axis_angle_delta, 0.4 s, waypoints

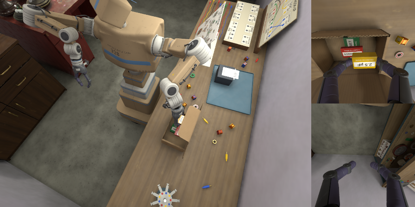R 380 -158 956, 40 12 -91, -5 99 11, 35, tips 0 -26 146, 0 25 147. L 366 491 908, 0 25 -97, -100 5 2, 52, tips 0 38 146, 0 -31 146. Base. Camera 705 492 1785, -40 -18 -90, -37 93 -3

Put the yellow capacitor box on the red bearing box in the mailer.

right position: 0.0 0.0 0.0; rotation: 0.56 0.81 0.18 0.2; gripper: 3.5; thumb: 0.0 0.1 0.0; index: 0.0 0.0 0.0
left position: 4.5 1.1 -3.6; rotation: 0.32 -0.92 -0.22 0.7; gripper: 3.7; thumb: 0.0 -1.2 -0.2; index: 0.0 1.5 -0.4
base: 0.0 0.0 0.0
